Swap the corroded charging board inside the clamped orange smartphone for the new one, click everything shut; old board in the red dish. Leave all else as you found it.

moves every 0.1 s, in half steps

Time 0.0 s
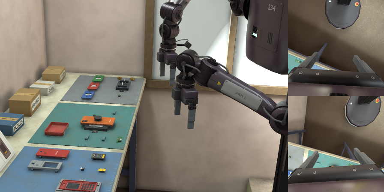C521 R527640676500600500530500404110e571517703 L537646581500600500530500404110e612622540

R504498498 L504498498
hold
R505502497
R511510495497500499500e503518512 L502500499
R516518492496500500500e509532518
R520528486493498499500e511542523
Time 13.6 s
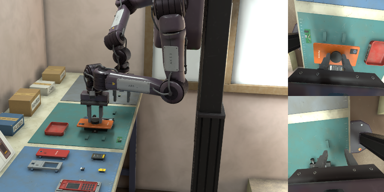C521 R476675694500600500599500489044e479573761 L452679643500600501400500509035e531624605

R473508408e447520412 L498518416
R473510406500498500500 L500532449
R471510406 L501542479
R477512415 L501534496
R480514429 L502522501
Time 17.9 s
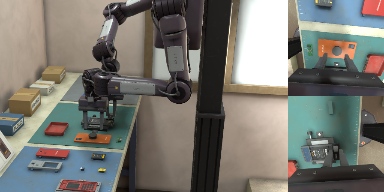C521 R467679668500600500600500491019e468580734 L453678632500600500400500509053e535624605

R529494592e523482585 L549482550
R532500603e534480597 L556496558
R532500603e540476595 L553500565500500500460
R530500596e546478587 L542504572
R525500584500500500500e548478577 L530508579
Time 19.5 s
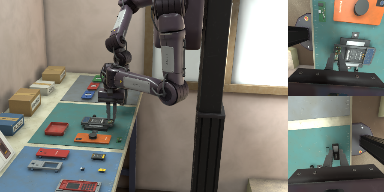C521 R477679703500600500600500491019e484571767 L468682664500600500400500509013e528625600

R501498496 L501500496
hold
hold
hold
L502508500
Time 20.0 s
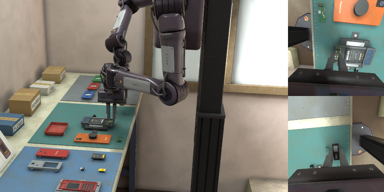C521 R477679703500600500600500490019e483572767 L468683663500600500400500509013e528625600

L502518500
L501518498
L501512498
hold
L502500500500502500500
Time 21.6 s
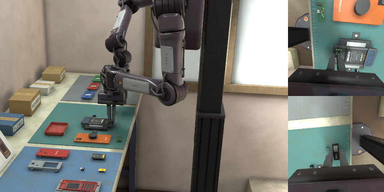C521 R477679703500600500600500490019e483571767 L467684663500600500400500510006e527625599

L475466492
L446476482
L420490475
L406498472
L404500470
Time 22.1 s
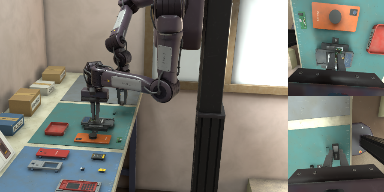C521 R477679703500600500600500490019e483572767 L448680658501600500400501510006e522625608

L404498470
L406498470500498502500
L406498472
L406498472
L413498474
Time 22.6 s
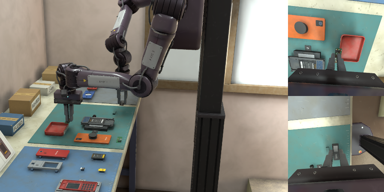C521 R477679703500600500600500490019e483571767 L421680651500600500400500509006e502622612

L424502477
L453510483
L481516490
L497510497
hold
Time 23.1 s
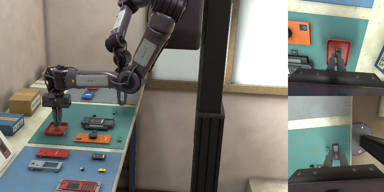C521 R477679703500600500600500490019e483572767 L412683648500600500400500509006e491618611

hold
hold
L502508500
L502518500
L503524497
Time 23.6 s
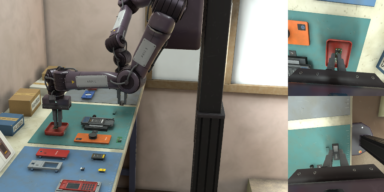C521 R477679703500600500600500490019e483572767 L412686648500600500400500509006e491618610

L502524500
L502520500
L502514500500500500510
hold
hold
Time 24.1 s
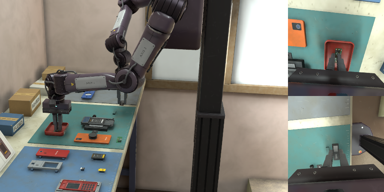C521 R477679703500600500600500490019e483571767 L412690648500600500400500509010e489617609

hold
hold
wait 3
L501486498
L506474499500500500503
L519462495
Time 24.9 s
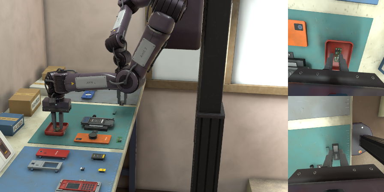C521 R477679703500600500600500490019e483571767 L412687648500600500400500509016e490618610

L541458490
L568472483
L591492477
L599500474500498500500
L600502473
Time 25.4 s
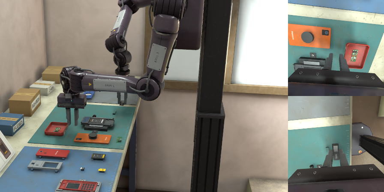C521 R477679703500600500600500490019e483572767 L431681643500600500400499508019e511624608

L601504475
L599502476
L599502476500498498500
L599502476
L599502476500498500500
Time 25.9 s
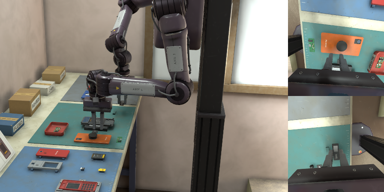C521 R477679703500600500600500490019e483572767 L458682637500600500400500507019e537623600

L597504476
L589508478
L576514481
L545520489
L517522496
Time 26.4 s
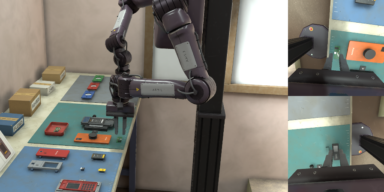C521 R477679703500600500600500491019e483571767 L479685631499600500400499506019e550616583

L504516499
hold
hold
hold
L504508501500498500500
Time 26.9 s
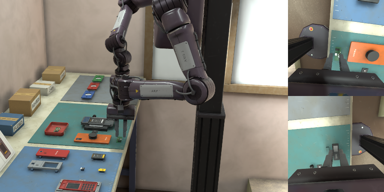C521 R477679703500600500600500491019e483571767 L480687631500600500400500506019e549616581

L504518501
L502518500
L501512498
L502506500
L502502500
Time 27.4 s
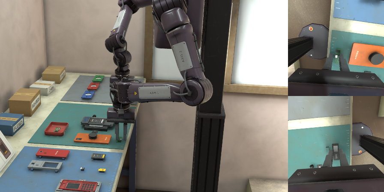C521 R477679703500600500600500490019e483571767 L480691631500600500400500506019e546616578

hold
L502498500500500500481
hold
hold
hold
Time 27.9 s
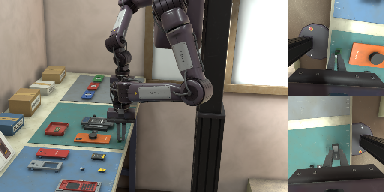C521 R477679703500600500600500490019e483571767 L480691631500600500400500506007e546616578

hold
hold
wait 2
L500488500
L500474502
L497456513
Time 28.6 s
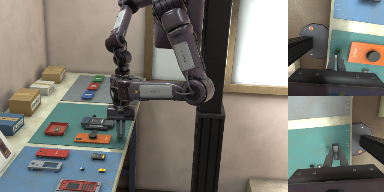C521 R477679703500600500600500490019e483571767 L480687632500600500400500506006e548616580

L492446527
L480462554500502500500
L471486581
L463498593500504500500
L465500591
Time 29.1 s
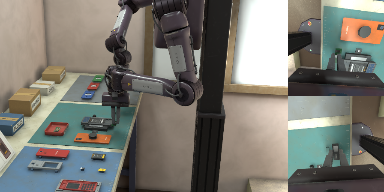C521 R477679703500600500600500490019e483572767 L472680651500600500400500508006e540622594

L472502579500502500500
L479504565500502500500
L489512538502502501500
L497518513
L500512502
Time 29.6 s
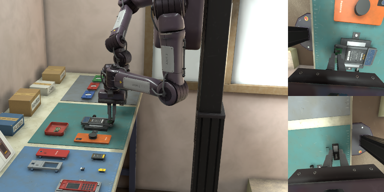C521 R477679703500600500600500490019e483571767 L468684664500600500400500509006e528625599

L501504498
hold
hold
L500502500
L500506498
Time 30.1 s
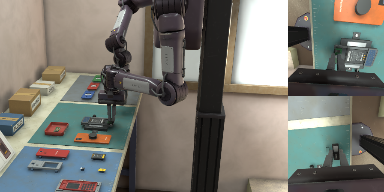C521 R477679703500600500600500490019e483572767 L468684664500600500400500509006e528625599

L500508498
L500506498
L502506500
L502506500
hold
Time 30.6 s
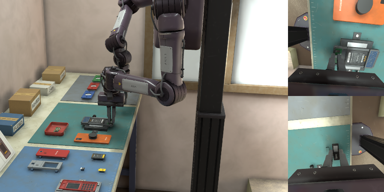C521 R477679703500600500600500490019e483571767 L467686663500600500400500509006e526625598

hold
L503500497500502500510
L503500497500502500507
L502500500
hold
hold
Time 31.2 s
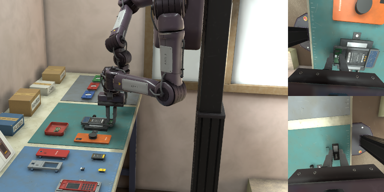C521 R477679703500600500600500490019e483571767 L467686663500600500400500510016e526625598

hold
hold
hold
L502490500
L501478496500500500540
L493468479500498500540
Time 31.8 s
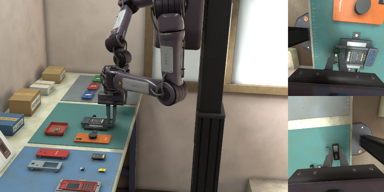C521 R477679703500600500600500490019e483572767 L468684663500600500401500510013e528625599

R501500498 L481464457500498500540
R499500486 L470476435500500500540
R495498472 L461492419500500500528
R488498451 L458498412
R483500430 L458498412
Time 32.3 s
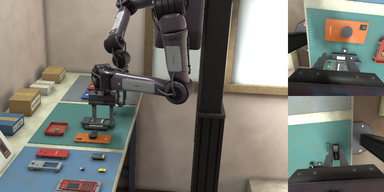C521 R476679699500600500600500490019e480573762 L460679648500600500400500509058e534624603

R478500413 L461500419
R475498405e456520414 L469502432
R477498405e459514409 L481510457
R478500409 L491516480
R480504420 L498510492
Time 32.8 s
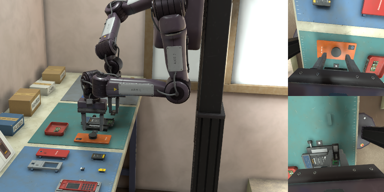C521 R468680672500600500600500490019e469579739 L451681631500600501400500509058e533624605

R485508440 L502502500
R492516467
R497520488
R500512500
R502502501
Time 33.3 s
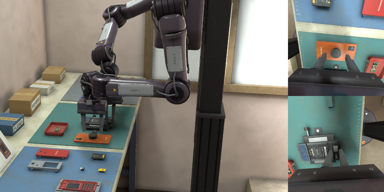C521 R466683663500600500600500490019e468582730 L451682631500600500400500509058e533624604

hold
hold
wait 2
L502500501
L503498503
L503498503
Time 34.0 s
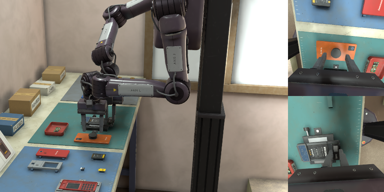C521 R466683663500600500600500491019e468582730 L451682631500600500400500509058e533624604

hold
hold
R500504502 L502510500
R501508504 L501522498500500502500
R502510501 L501526496
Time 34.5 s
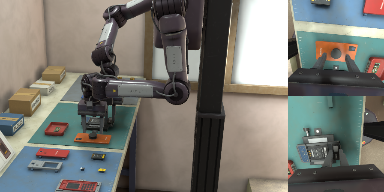C521 R466684664500600500600500491019e468583730 L451684631500600500400500509058e532624601

R502512500 L501524496500500502460
R502512501 L502516500502500501460
R502516501 L502508500500500500460
hold
L500498502500500500460
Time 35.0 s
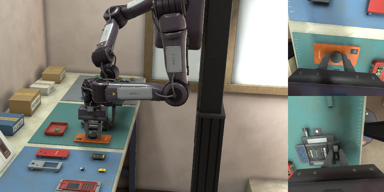C521 R466685664500600500600500491019e468583730 L451688630499600501400499509036e531624598

R502510501 L500498500500500500464
R502504501
R502500501 L500498500
R502496501
hold
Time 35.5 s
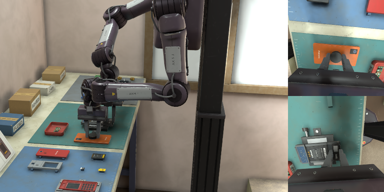C521 R466685664500600500600500490019e468583730 L451688630499600501400499509035e531624598

hold
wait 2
R502496501500502500510
R502498501500502500506
R502498501500500500500
hold
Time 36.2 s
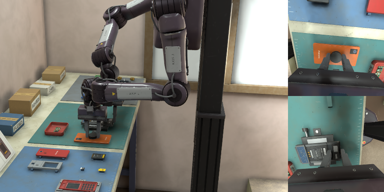C521 R466685664500600500600500490029e468583730 L451688630499600501400499509035e531624598

hold
hold
hold
hold
R502488501 L502488501
R503478505500500500540 L503474503
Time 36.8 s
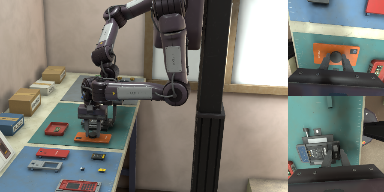C521 R466683664500600500600500490025e468583730 L451686630499600501400499509035e532624599

R506470525500500500540 L503456514
R512468550500500500540e502474551 L503446530
R514470573500500500540e509468570 L505462563
R518476588500500500537e521470584 L506486589
R519478592e530472589 L504498600500500498500
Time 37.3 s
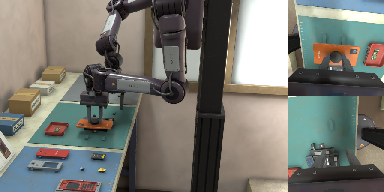C521 R469676681500600500599500490065e471576746 L452678646499600500400499509035e530624605

R520478590e536468586 L506500598
R520478590 L505500587
R520478588 L505502571
R520480580 L505510544
R517482568 L505516519
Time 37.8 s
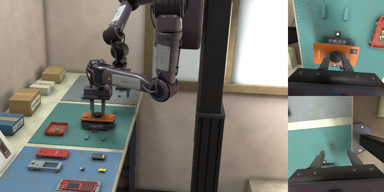C521 R474670705500600500600500490070e484568768 L453680665500600500400500509035e520624608

R511486547 L501512504
R507492527
R503496512
hold
hold
hold
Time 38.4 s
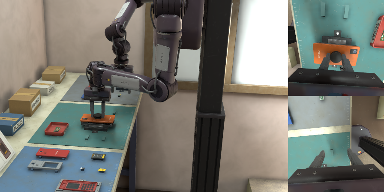C521 R475669711500600500600500490070e490565775 L453681665500600500400500509035e519624608

hold
L503498495
hold
hold
hold
L502506500498500500500
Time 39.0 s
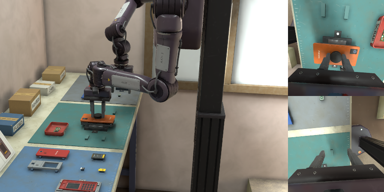C521 R475669711500600500600500490070e490565775 L453681665500600500400500509035e520624608

L501514498
L501518498
L501518498
L501518498500500500500
L503524497
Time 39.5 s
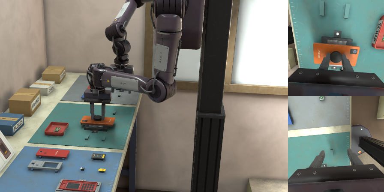C521 R476669711500600500600500490070e490565775 L453684665499600500400499509035e518624606

R500500498
hold
L501516498
L501508498
L501502498
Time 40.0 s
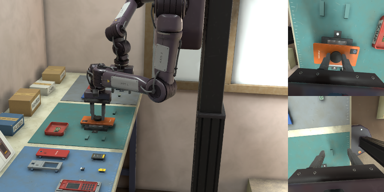C521 R476669711500600500600500490070e490565774 L453684665499600500400499509035e518624606

L503494497
hold
hold
R503498497
hold
L501494498500500500521
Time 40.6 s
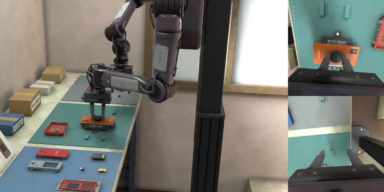C521 R475669711500600500600500490070e490565775 L453684665499600500400499509035e518625606

hold
hold
hold
hold
hold
L502498500
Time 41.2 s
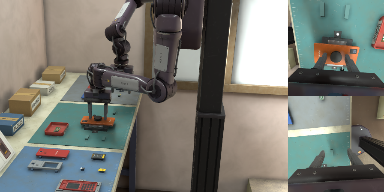C521 R475669711500600500600500490070e490565774 L453683665499600500400499509056e518624606

L502488500
L503474497500500500514
L505454488
L510444473
L517452444
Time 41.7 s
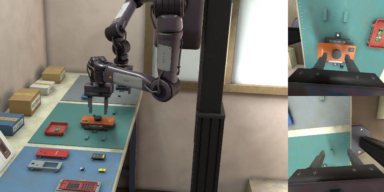C521 R475669711500600500600500490070e490565775 L453674662499600500400499509058e523624609

L525468418e560498508
L528476406e564494507
L528478406
L526480415
L523484426
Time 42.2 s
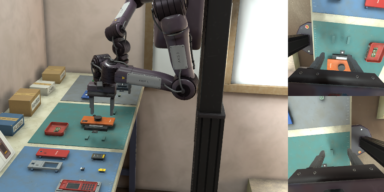C521 R475669711500600500600500490070e490565775 L460667639499600500400499509070e541622611

L516488447
L510492467
hold
L503500495
hold
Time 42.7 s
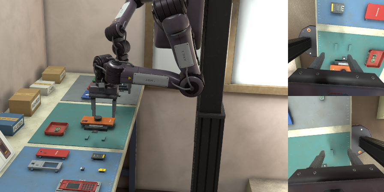C521 R475669711500600500599500490070e490565775 L462665631499600500400499510070e546620613

hold
hold
hold
hold
hold
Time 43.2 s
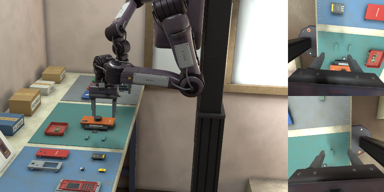C521 R475669711500600500600500490070e490565775 L462665631499600499400499509070e546620613

hold
hold
hold
hold
hold
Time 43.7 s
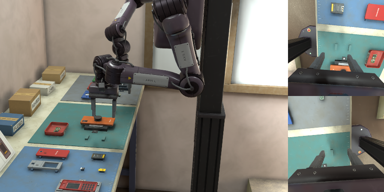C521 R475669711500600500600500490070e490565775 L462665631499600499400499509070e546620613

done
